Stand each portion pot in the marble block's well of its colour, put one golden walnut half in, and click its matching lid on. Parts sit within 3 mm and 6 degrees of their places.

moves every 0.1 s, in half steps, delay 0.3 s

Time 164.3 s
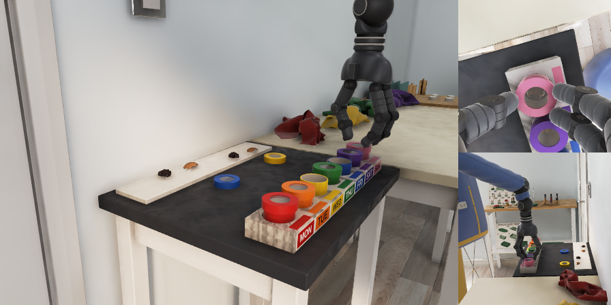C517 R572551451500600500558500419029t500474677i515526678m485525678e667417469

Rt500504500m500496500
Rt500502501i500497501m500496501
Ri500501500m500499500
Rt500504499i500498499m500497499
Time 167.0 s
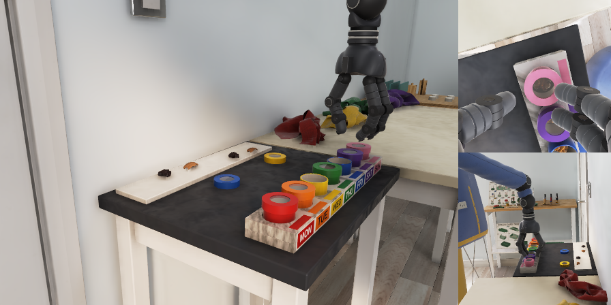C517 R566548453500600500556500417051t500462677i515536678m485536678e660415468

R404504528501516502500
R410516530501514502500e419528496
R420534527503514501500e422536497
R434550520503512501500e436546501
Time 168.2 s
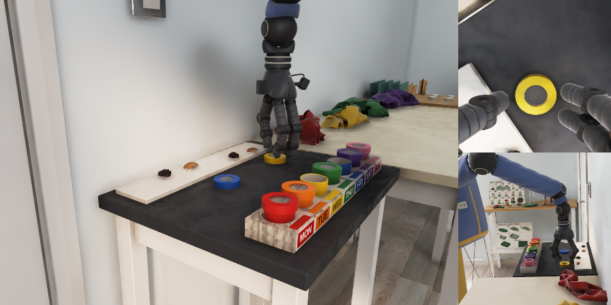C517 R528562466500600500535500406056t500460676i515538678m485539678e626428467

R501500497
R501508497
R501518497t500504500i500496500m500496500
R501518497t500505500i500495500
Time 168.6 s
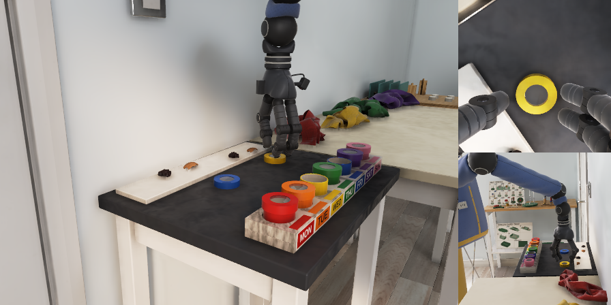C517 R528562466500600500535500406056t500460676i515538678m485539678e626428467

R499512498t500505500m500496500
R499504498t500505500i500495500m500496500
Rt500505500i500495500m500496500
Rt500500501i500500501m500496500
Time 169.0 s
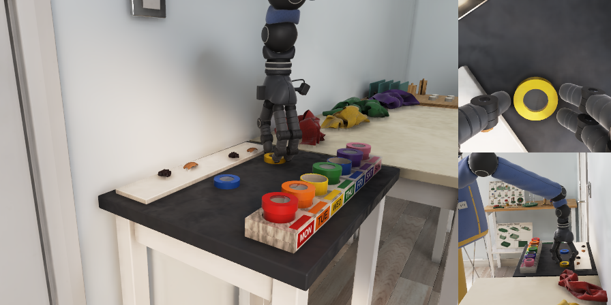C517 R528566466500600500535500406049t500463677i515535678m485536678e625431468

Rt500502499i500499499m500499500
R498496496t500507498i500495499m500497499
R499476494500498500500t500512497i500492498m500494499
R501452488500496500500t500511497i500492498m500493498
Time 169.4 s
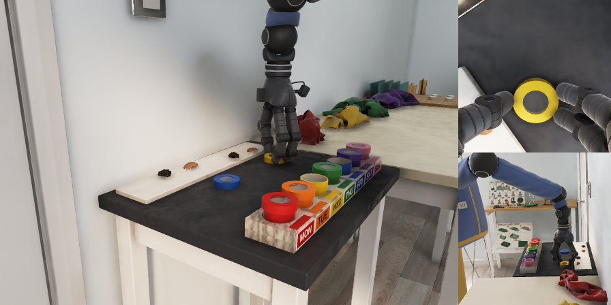C517 R528566466500600500535500406045t500465677i515533678m485533678e625431468

R504434469500494500500t500511497i500491498m500491498e512458487
R506430445500490500500
R508444424500490500500
R510464410500490500500i500491498
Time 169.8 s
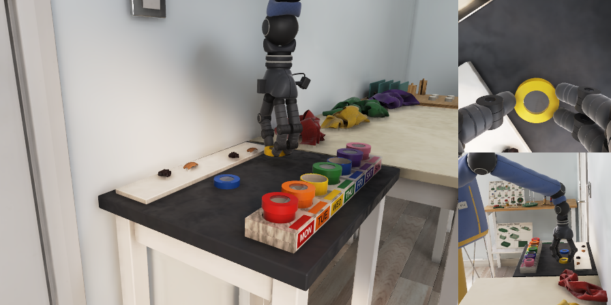C517 R529558463500600500538500407042t500467676i515532678m485533678e627425466

R509484403499490498500e488484490
R509492399499490498500e481488489
R510496396499490498500e479494490
R511498398499490498500e478498491
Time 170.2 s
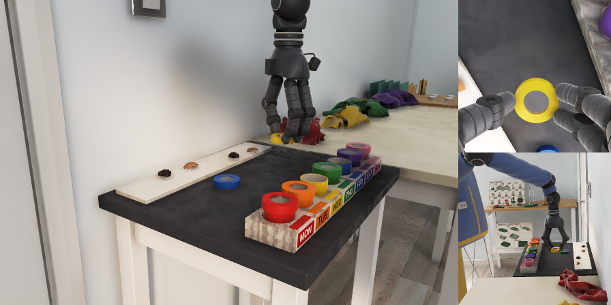C517 R531549445500600500545501411042t500467676i515532678m485533678e628418463

R511500398497490499500e475498490
R511498398497490499500e472498489
R510498401500490500500e469498487
R509500408500490500500e469500487
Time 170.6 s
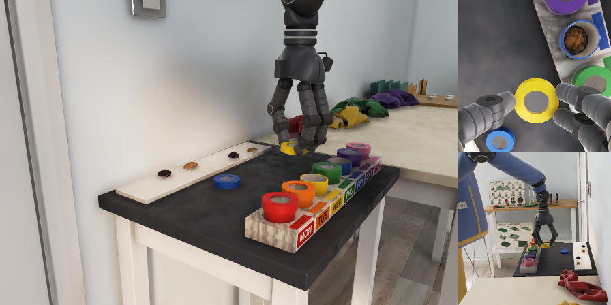C517 R533549422500600501552500414042t500467676i515532678m485533678e623416460

R508504427497492499500e473504491
R504506451
R503504476
R501500493
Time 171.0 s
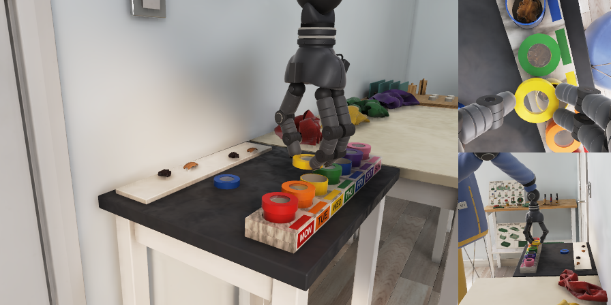C517 R536549403500600501558501418042t500467676i515532678m485533678e615414457

R499498498
hold
hold
R502502499
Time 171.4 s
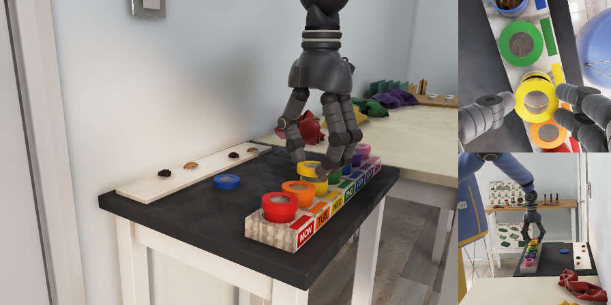C517 R536550400500600500558500418042t500467676i515532678m485533678e614415456

R503506501
R505508502
R504508500
R502508499
R499508498
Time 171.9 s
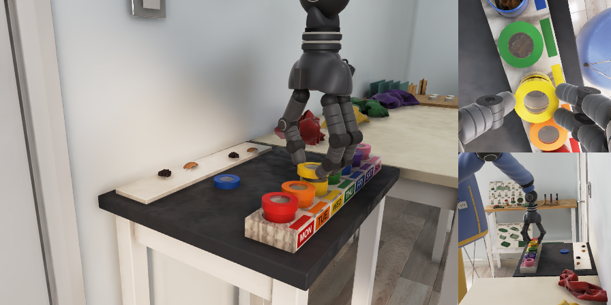C517 R537551401500600500558500418042t500467676i515532678m485533678e614416457

R498508496
R498506496
R495506496
R495504496
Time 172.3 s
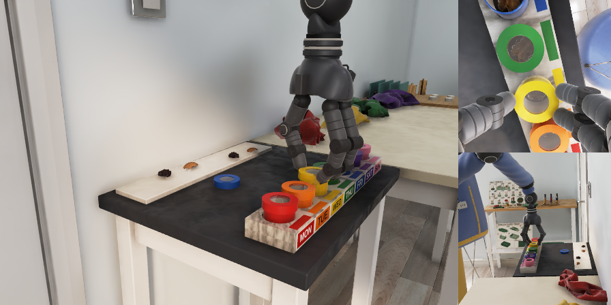C517 R537554401500600500558500418042t500467676i515532678m485533678e614418458

R499498498t500506499
Rt500503500m500496500
Rt500504499i500493499m500495499
Rt500505499
